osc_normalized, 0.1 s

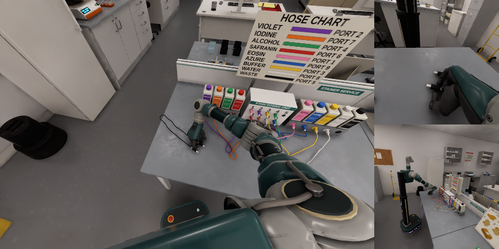R 420 -180 816, -38 -24 -89, -50 87 -1, 11, tips 18 28 107, 18 65 107, 6 43 74, -10 40 66, -21 39 60. Base. Head -15 56. Camera 121 -22 1515, 54 -14 -83, -26 -97 0

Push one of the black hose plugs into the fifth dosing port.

[0.000, 0.000, 0.000, 0.000, 0.000, 0.000, 0.91, 0.006, 0.001, 0.001, 0.000, 0.000, 0.000, 0.000, 0.000, 0.000, 0.000, 0.000, 0.000, 0.000, 0.000, 0.000, 0.000, 0.000, 0.000, 0.000, 0.000]
